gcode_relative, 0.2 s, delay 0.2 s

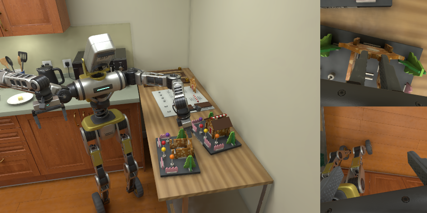R 288 -319 302, 0 0 -100, 0 -100 0, 110. L 574 302 148, 10 22 -97, 91 -42 -1, 21. Base. Camera 1355 -323 914, -75 43 -51, 51 86 -3

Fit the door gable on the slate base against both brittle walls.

T2 G91 G1 X0.0 Y0.0 Z0.0 A0.0 B0.0 C0.0 S36.1
